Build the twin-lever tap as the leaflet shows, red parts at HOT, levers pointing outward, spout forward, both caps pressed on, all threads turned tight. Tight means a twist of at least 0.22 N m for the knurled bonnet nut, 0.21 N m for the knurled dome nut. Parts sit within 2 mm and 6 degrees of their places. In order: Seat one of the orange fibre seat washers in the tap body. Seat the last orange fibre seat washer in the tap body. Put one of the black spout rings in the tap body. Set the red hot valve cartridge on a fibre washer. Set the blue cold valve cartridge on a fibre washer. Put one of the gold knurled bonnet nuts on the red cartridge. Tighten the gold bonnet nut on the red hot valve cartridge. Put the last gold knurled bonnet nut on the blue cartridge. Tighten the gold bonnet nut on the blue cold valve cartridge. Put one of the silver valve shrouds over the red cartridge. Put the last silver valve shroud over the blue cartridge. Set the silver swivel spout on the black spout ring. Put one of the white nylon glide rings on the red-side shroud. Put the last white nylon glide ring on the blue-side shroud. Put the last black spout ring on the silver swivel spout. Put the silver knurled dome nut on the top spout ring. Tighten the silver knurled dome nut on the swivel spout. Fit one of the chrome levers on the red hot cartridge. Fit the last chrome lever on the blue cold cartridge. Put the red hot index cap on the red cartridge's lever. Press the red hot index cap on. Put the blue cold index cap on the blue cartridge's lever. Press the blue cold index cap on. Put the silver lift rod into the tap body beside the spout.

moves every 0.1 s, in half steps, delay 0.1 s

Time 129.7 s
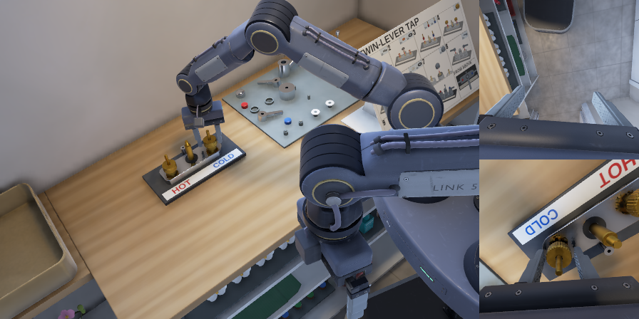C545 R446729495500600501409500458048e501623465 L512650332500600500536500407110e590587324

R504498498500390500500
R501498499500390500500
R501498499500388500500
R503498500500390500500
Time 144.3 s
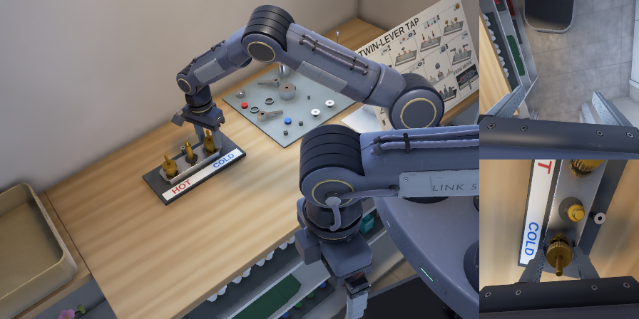C545 R446729494500600500417500556048e498624458 L512650332500600500536500407110e590587324

R503440500
R506428503500500500519
R523430519500494500500
R545444543500490500500
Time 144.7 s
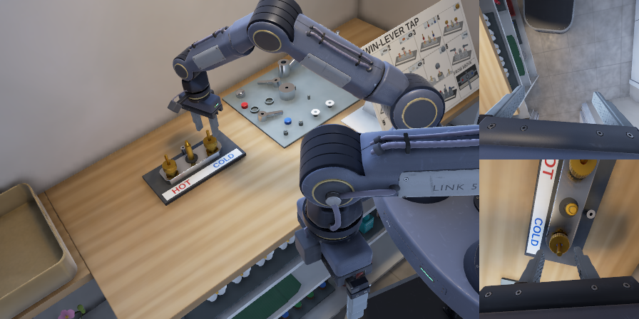C545 R447715496500600500416500554051e503616458 L512650332500600500536500407110e590587324

R564466560500488500500
R574486570500486500500
R576500571500486500500
R576504571500486500500
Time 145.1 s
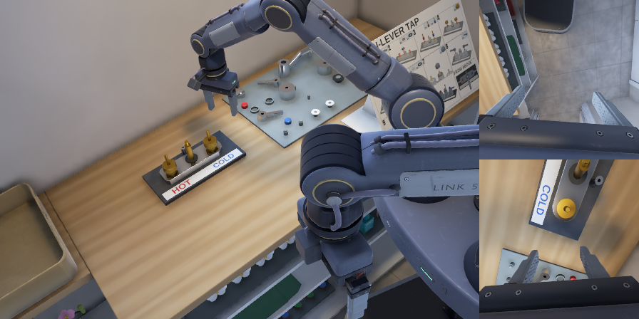C545 R462711511500600500411500546067e511610466 L512649332500600500536500407110e590587324

R577508570500486500500
R577510570501486499500
R576514571501486499500
R576516571500486500500
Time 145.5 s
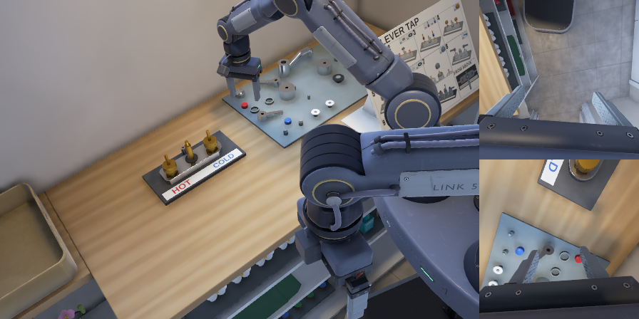C545 R478714526500600500407500536067e516610475 L512650332500600500536500407110e590587324

R574518570500488500500
R573520569501488501500
R573524569501486501500
R573528566500486500500
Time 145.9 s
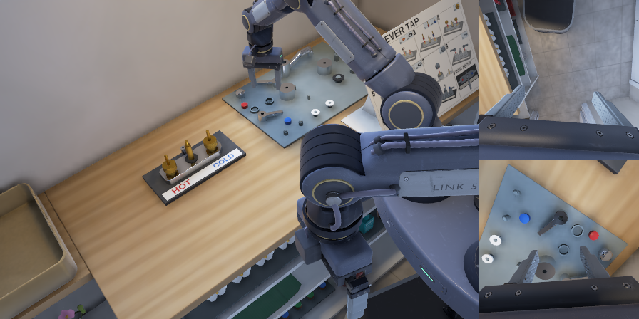C545 R496720543500600500403500525067e520613485 L512649332500600500536500407110e590587324

R561530555500488500500
R552532547500490500500
R532530530500492500500
R519528515500494500500
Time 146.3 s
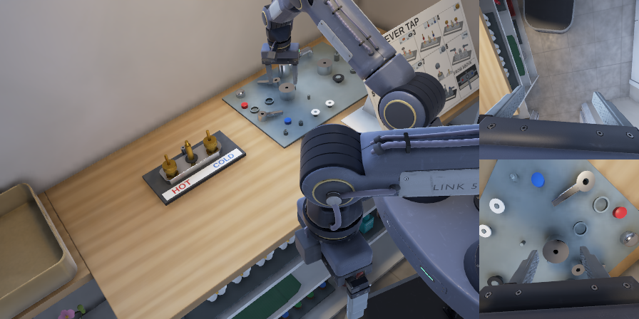C545 R504726552500600499402500519067e522619493 L512649332500600500536500407110e590587324

R509516505
hold
hold
hold
R503514500
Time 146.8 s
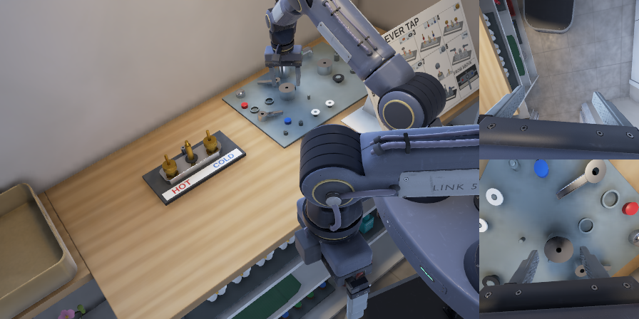C545 R505728553500600500402500518067e522620494 L512650332500600500536500407110e590587324

R503530500
R503536500
R503530500501500501500
R503516500
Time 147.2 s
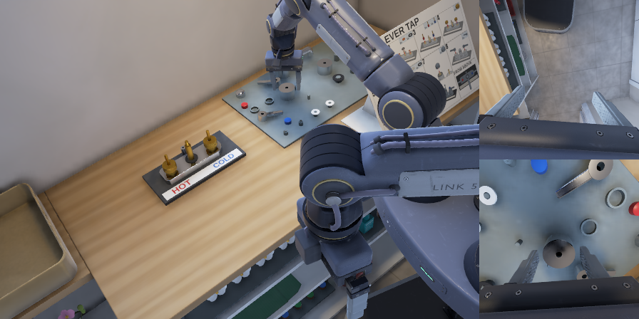C545 R505735553500600500402500518067e520624496 L512649332500600500536500407110e590587324

hold
R503498497
R503498497500500500479
hold
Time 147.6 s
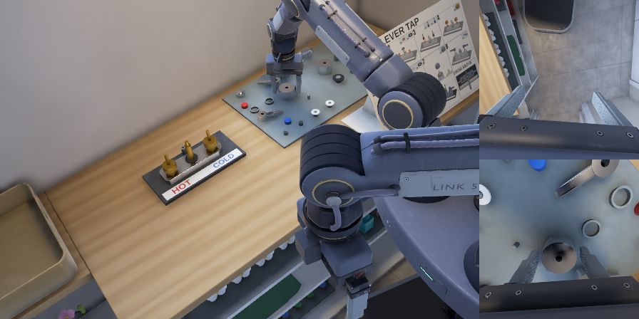C545 R505736553500600500402500518067e520625496 L512650332500600500536500407110e590587324

hold
hold
R503498500
hold
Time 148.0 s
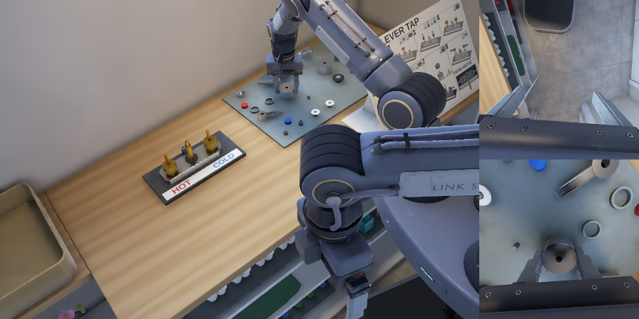C545 R505736553500600500402500518051e520625496 L512650332500600500536500407110e590587324

R503498500500500500492
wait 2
R501480499
R497462494500498500500
R482446481500492500500
R465442464500486500500
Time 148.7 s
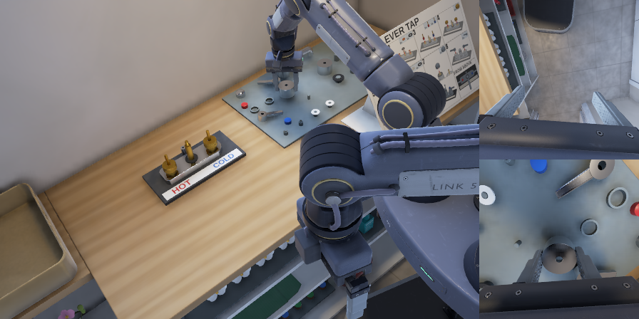C545 R505731552500600500401500516051e521620494 L512649332500600500536500407110e590587324

R448440451500484500500
R439444442500482500500
R432448436500480500500
R430454434500480500500e486476454
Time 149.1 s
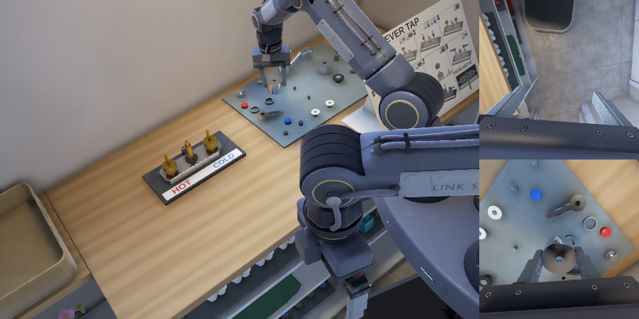C545 R491718539500600500400500502051e521612484 L512650332500600500536500407110e590587324

R427458431500480500500
R427462431500480500500
R424466429499480501500
R424468429499480501500
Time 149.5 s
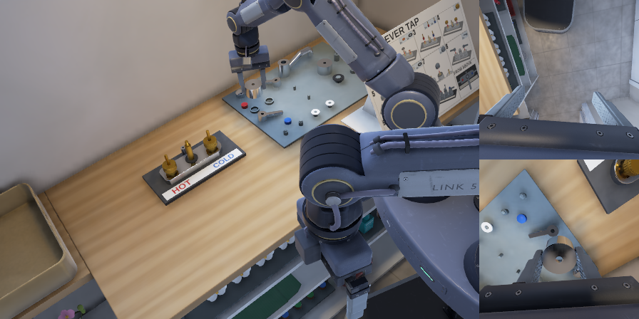C545 R474710525500600500401500487051e518608475 L512650332500600500536500407110e590587324

R423472427500480500500
R423476427500482500500
R423480427500480500500
R423484427500480500500
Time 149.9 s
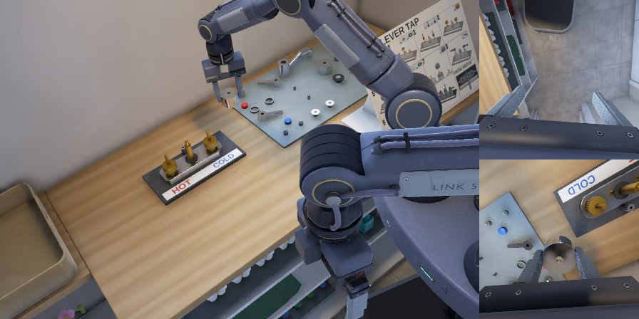C545 R459705511500600500403500474051e513609468 L512650332500600500536500407110e590587324

R424488429500480500500
R421490426499480501500
R421494426499480501500
R421500426500480500500
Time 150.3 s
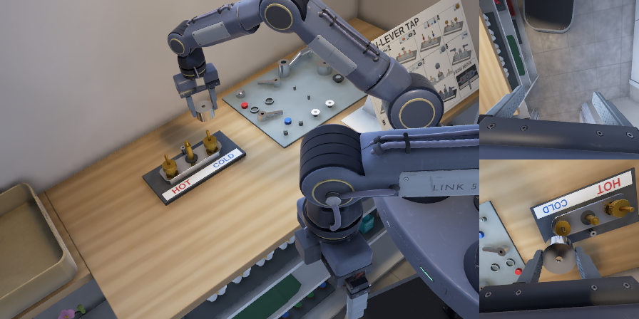C545 R440703494500600500409500458051e505615463 L512649332500600500536500407110e590587324

R423506427501482501500
R424512429500482503500
R433518437499482501500
R445524448500484500500
